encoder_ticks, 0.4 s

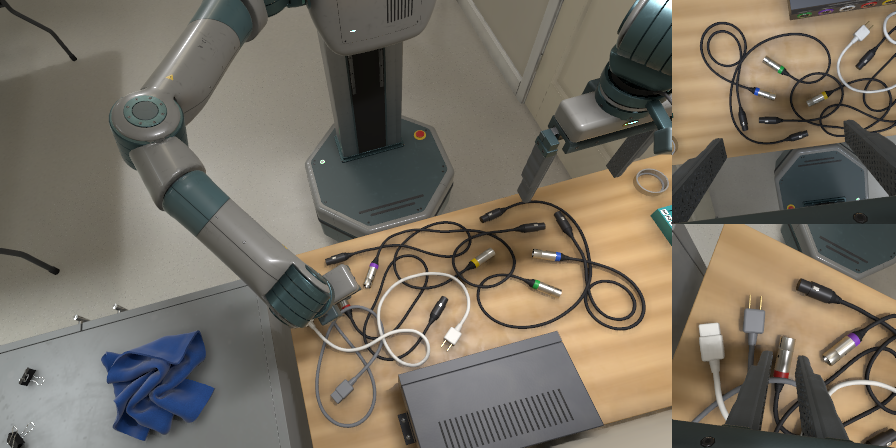R joints 99 34 -113 72 -62 82 18, 669 -254 48, -25 16 -96, -21 96 21, 26. L joints 106 24 -83 78 -79 106 -123, 668 133 286, 0 0 -100, 0 -100 0, 128. Torso joints 597. Camera 938 -221 848, -47 0 -88, 24 96 -12
3171,2436,765,2865,1348,2985,2254,26,3252,2320,1109,2933,1155,3257,644,128,597

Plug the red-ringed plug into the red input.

3162,2432,765,2864,1347,2972,2269,26,3252,2320,1109,2933,1155,3257,644,128,597
